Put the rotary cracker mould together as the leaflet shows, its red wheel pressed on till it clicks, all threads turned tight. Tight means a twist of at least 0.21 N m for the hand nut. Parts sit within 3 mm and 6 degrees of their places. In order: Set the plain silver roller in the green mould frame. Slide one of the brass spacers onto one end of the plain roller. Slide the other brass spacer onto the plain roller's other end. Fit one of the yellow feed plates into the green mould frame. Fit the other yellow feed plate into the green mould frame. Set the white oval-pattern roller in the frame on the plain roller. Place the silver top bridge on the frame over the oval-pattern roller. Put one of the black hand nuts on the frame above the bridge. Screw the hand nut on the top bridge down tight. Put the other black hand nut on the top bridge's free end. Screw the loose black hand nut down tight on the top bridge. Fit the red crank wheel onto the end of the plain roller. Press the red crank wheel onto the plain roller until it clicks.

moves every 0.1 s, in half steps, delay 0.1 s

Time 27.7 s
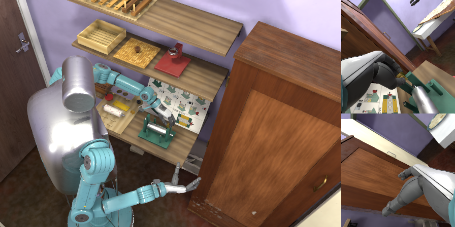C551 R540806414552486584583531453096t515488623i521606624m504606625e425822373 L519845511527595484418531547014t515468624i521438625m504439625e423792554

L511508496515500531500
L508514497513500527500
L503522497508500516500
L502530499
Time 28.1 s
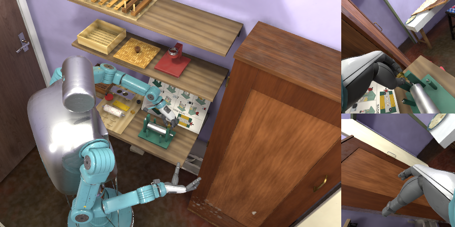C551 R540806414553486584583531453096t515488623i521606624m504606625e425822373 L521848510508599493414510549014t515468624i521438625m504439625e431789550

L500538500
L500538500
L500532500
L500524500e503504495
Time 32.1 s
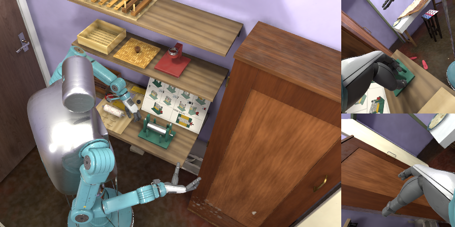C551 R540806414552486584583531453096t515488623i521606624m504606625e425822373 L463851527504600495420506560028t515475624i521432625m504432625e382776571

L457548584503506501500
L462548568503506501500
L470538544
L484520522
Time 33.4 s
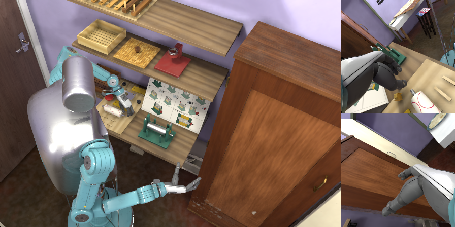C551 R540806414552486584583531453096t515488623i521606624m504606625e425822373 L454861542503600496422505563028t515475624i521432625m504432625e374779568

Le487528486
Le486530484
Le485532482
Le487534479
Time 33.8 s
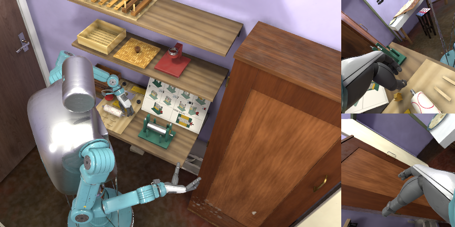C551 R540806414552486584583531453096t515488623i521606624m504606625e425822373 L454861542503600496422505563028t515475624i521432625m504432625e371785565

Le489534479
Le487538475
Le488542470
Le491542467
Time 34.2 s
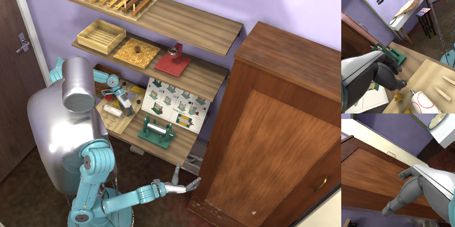C551 R540806414552486584583531453096t515488623i521606624m504606625e425822373 L454861542503600496422505563028t515475624i521432625m504432625e368793559

hold
Le499514490
hold
hold
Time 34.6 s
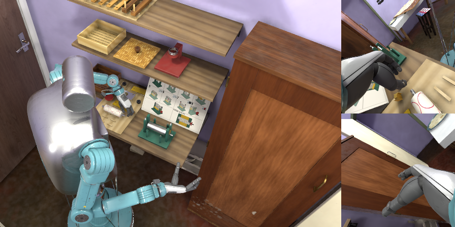C551 R540806414552486584583531453096t515488623i521606624m504606625e425822373 L454861542503600496422505563028t515475624i521432625m504432625e367797556

hold
hold
L518500534503510503500
L535500566506520504500
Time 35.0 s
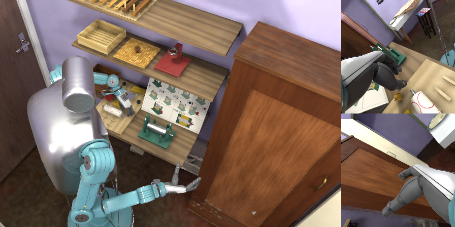C551 R540806414552486584583531453096t515488623i521606624m504606625e425822373 L455861545502600497424504565028t515475624i521432625m504432625e369798557

L541500577506524504500
L533500565503520503500
L519500538503512501500
hold
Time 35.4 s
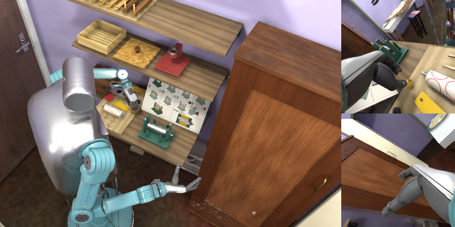C551 R540806414553486584583531453096t515488623i521606624m504606625e425822373 L462861558500600500434501575028t515475624i521432625m504432625e382799558

L500500500
hold
hold
L500524500501500502500t500502500i500498500m500498500
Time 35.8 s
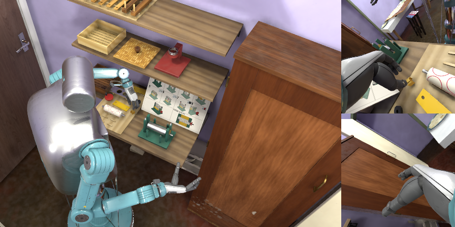C551 R540806414552486584583531453096t515488623i521606624m504606625e425822373 L462861558500600500434500575028t515475624i521432625m504432625e382799558

L500546500
L500552500
L501546502
L500538500
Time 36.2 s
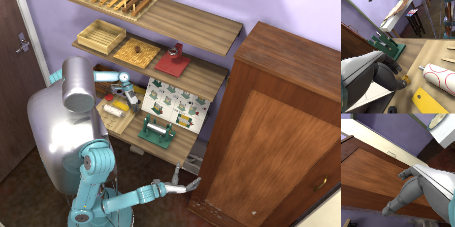C551 R540806414552486584583531453096t515488623i521606624m504606625e425822373 L462871558499600500434499575032t515477624i521430625m504430625e385803556

L500528500
L499516498
hold
hold
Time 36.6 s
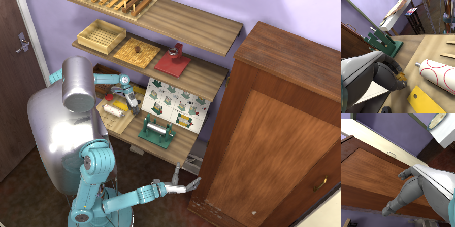C551 R540806414552486584583531453096t515488623i521606624m504606625e425822373 L462875558499600500434499575032t515477624i521430625m504430625e386804554

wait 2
Lt500494500i500504500m500505500
hold
Li500504500m500505500
Lt500495500i500504500m500505500
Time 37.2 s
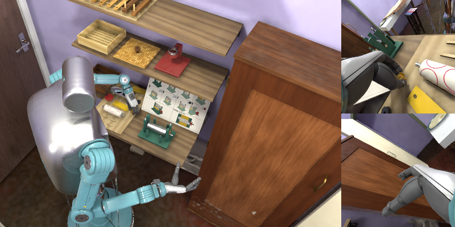C551 R540806414552486584583531453096t515488623i521606624m504606625e425822373 L462875558499600500434499575022t515472624i521434625m504435625e386804554

Lt500496500i500504500m500505500
Lt500496500i500504500m500505500
Lt500501500i500504501m500501500
Lt501492498i500504499m500503499
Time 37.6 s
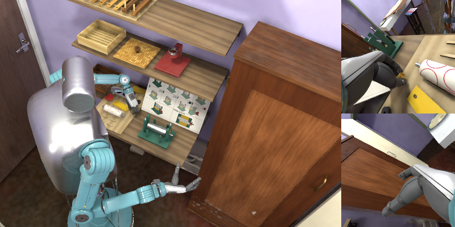C551 R540806414552486584583531453096t515488623i521606624m504606625e425822373 L462875558499600500434499575017t515470625i521437626m504438626e386804554

Lt502482494i500508496m500505497
Lt502475490i499512494m501508496
L502482499501498497500t502477491i499513495
L503448497504496492500m501509497
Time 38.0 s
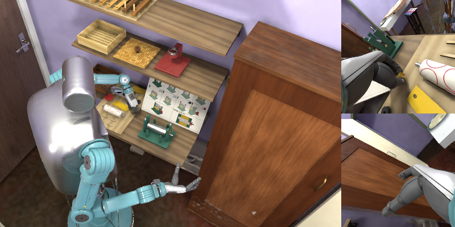C551 R540806414552486584583531453096t515488623i521606624m504606625e425822373 L462874558500600501433499575014t516467624i521437625m504438625e386804555

L505424490506492485500t501479492i499514495
L509418478504488475500m500509496
L521418461500484470500
L531418449495480472500
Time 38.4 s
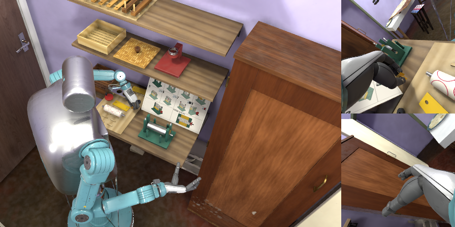C551 R540806414552486584583531453096t515488623i521606624m504606625e425822373 L465857554515599504428508569014t516467624i520437625m504439625e374799557

L541422440489478480500
L549430433482478489500
L555438426478478499500
L560450423477478506500
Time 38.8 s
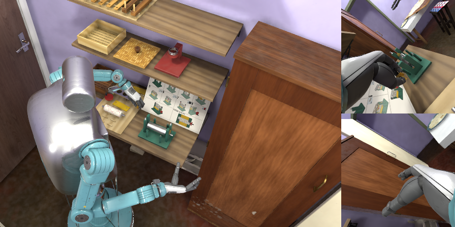C551 R540806414553486584583531453096t515488623i521606624m504606625e425822373 L475842540523597497419521555014t516467624i520437625m504439625e375800556

L556472428481480506500
L542504444487486504500
L526518464492490503500
L509512484
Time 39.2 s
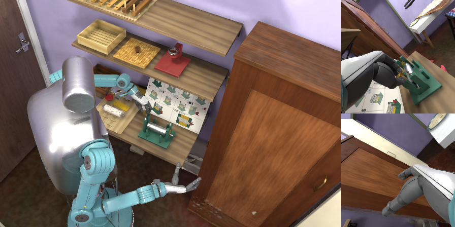C551 R540806414553486584583531453096t515488623i521606624m504606625e425822373 L485840527521597490413523543014t516467624i520437625m504439625e384807551

hold
hold
hold
hold
L501502502500510500500
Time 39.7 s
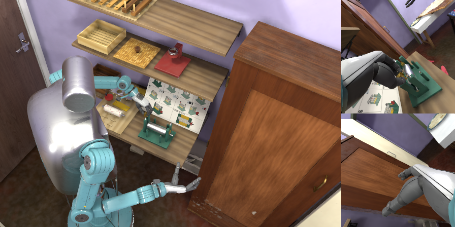C551 R540806414552486584583531453096t515488623i521606624m504606625e425822373 L485841527521597489412523542014t516467624i520437625m504439625e384807551

L501502502497518499500
L501500504497520499500
L499502504498520501500
L499508503t500479492
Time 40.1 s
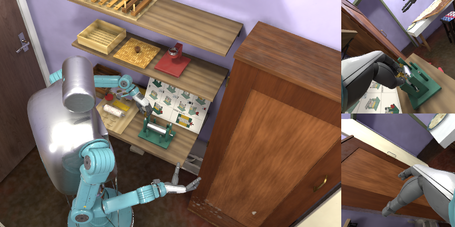C551 R540806414552486584583531453096t515488623i521606624m504606625e425822373 L485841527520597486418524552014t516467624i520437625m504439625e387806553

L500514500
L499518498500502500500
L500516500
L504508499500500500500
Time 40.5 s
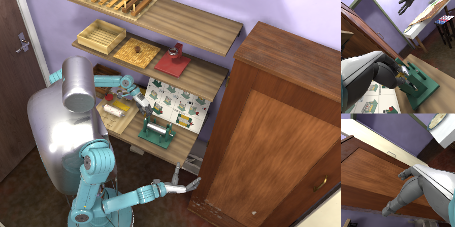C551 R540806414552486584583531453096t515488623i521606624m504606625e425822373 L485844527519597485420524556014t515467624i520437625m504438625e387806552

L505504496501500502500
L508504493507500515500
L510506492513500527500
L511510494515500531500
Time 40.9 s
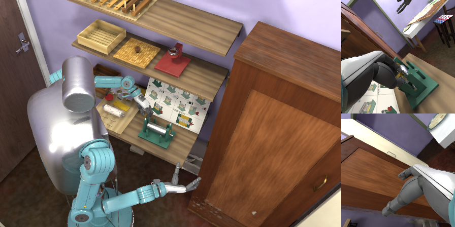C551 R540806414552486584583531453096t515488623i521606624m504606625e425822373 L486845527512599488419517556014t515467624i520438625m504439625e393806553

L509518495513500527500
L505532496508500516500
L502534499
L500536500
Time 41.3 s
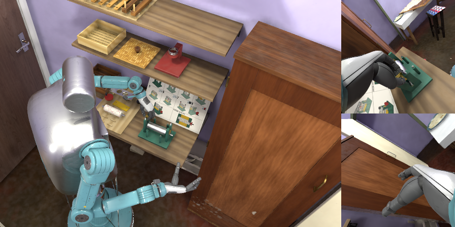C551 R540806414553486584583532453096t515488623i521606624m504606625e425822373 L487849526497600495418500557014t515468624i520438624m504439625e399806552

L500538500
L500534500
L500524500
L500516500
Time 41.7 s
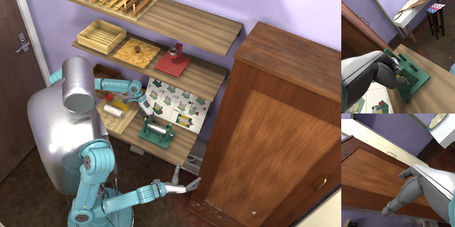C551 R540806414553486584583531453096t515488623i521606624m504606625e425822373 L487857526497600495418500557014t515467624i520438624m504439625e399808550

L500510500
hold
L500502500
hold
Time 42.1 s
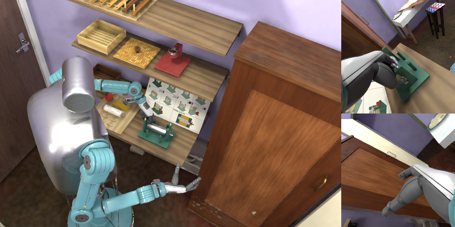C551 R540806414552486584583531453096t515488623i521606624m504606625e425822373 L487858526497600496418500557014t515468624i520438624m504439625e399808549

hold
Lt500489497i500507498m500504499
Lt501500500i500501500m500501500
Lt500501500i500499500m500499500
Lt500501500i500498500m500498500
Lt499501500i500498500m500497500
Lt499502500i500497500m500497500
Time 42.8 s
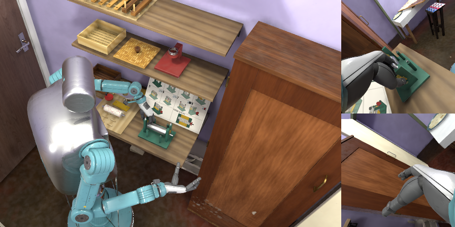C551 R540806414552486584583531453096t515488623i521606624m504606625e425822373 L487858526497600496418500557018t516470624i520436625m504438625e399808549

Lt499504500i500497500m500495500
Lt500503500i500499500
Li500501500m500496501
hold
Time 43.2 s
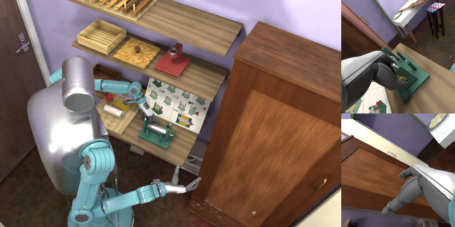C551 R540806414552486584583531453096t515488623i521606624m504606625e425822373 L487859526497600495418500557025t515473624i520433625m504434624e399808549

L500480500
L500444500
L496422501501496497500t500501500i500499500
L492422501503490490500i501498500
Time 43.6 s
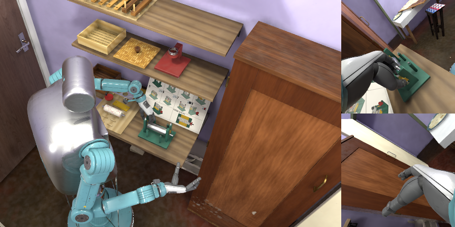C551 R540806414552486584583531453096t515488623i521606624m504606625e425822373 L487851526498600496417500556025t515473624i520435625m504432625e398806552

L481434500504484482500
L475444502507480477500t500501500
L468450505508478474500i500499501
L463454508506476473500
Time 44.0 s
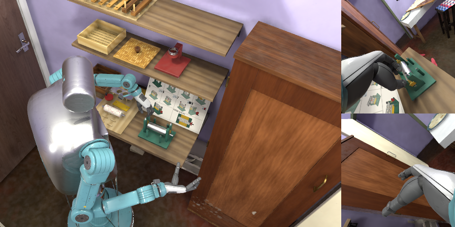C551 R540806414552486584583531453096t515488623i521606624m504606625e425822373 L483837527512599501412510546027t515474624i521433625m504432625e386804555

L456460515506474475500
L451468523507472477500
L444478529505470477500
L441490537504470480500e400484473
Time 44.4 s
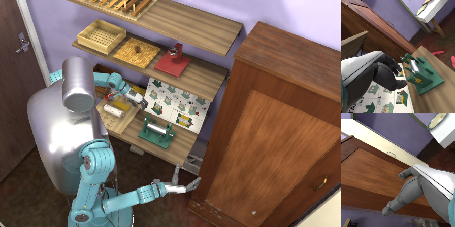C551 R540806414552486584583531454096t515488623i521606624m504606625e425822373 L474829531529595509408525529028t515474624i521432626m504432625e367801553

L439502544503468484500e400488460
L438516548500466487500e407494445
L440528552497466491500e418504433
L440536554496464495500e433510428
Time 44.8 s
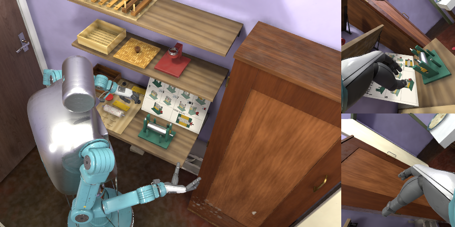C551 R540806414552486584583531454096t515488623i521606624m504606625e425822373 L461830541537591518407536507028t515474624i521432626m504432625e348799543

L445542557494462500500e451514430
L451546555492464503500
L455548553489464504500
L459548554487464506500
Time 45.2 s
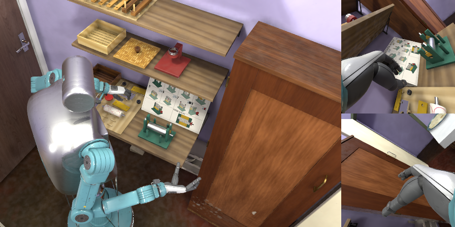C551 R540806414552486584583531453096t515488623i521606624m504606625e425822373 L450839553532592522409536481028t515474624i521432626m504432625e340802530

L465548554487466506500
L469548553485468507500
L472548554485466507500
L477548556485466507500
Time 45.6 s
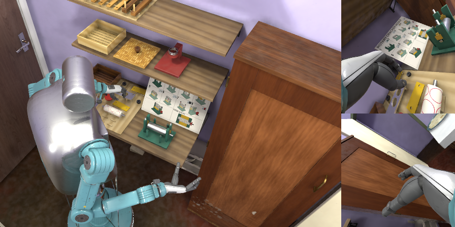C551 R540806414552486584583531453096t515488623i521606624m504606625e425822373 L442849564523596518415529455028t515474624i521432626m504432625e341806524

L484546554485470507500
L493538549487474506500
L500524536493480504500
L501510516
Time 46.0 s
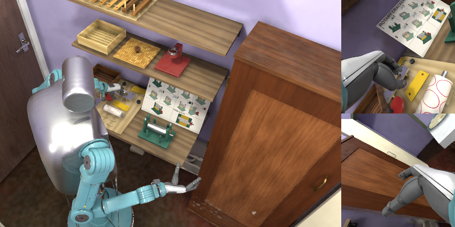C551 R540806414552486584583531453096t515488623i521606624m504606625e425822373 L439858574515598513426520436028t515474624i521432626m504432625e348811524

hold
hold
hold
hold
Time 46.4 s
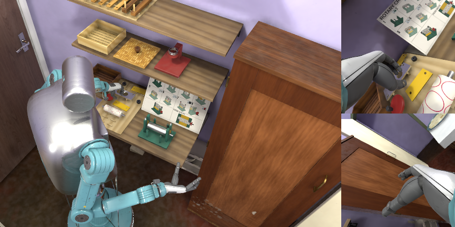C551 R540806414552486584583531453096t515488623i521606624m504606625e425822373 L439859576514598513427519434028t515474624i521432626m504432625e348812523

Lt500501500i500498500
Lt500509502i499489502m500508494
Lt500522502i497475501m501519478
Lt500532499i495469498m502524460
Lt501529497i496475496m502515460
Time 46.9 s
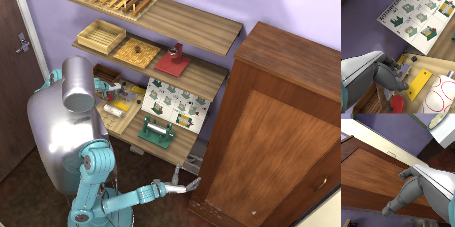C551 R540806414552486584583531453096t515488623i521606624m504606625e425822373 L439859575514598513427519434055t515500626i517404626m505455594e348812523

Li497486497m501505476
Lt500508498m500501491
Lm500500495
hold
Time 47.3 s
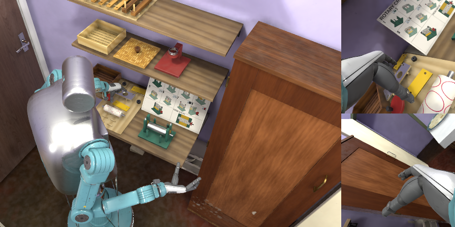C551 R540806414552486584583531453096t515488623i521606624m504606625e425822373 L439859575514598513427519434071t515512623i515394624m506457577e348812523

hold
L500508500499500503500t500491502i500509502
L501518502497500503500t500486502i500514502
L501524502496500506500t500485500i500515498
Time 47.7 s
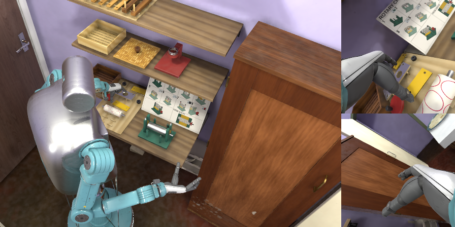C551 R540806414552486584583531453096t515488623i521606624m504606625e425822373 L439860576513598512427518434060t515505625i515403626m506457575e349812524

L501528502494500506500t500489495i500511493
L500530500494500506500t500491490i500511486
L500532500494500506500t500490485i500504492
L502530499494500506500t500495492i500503492
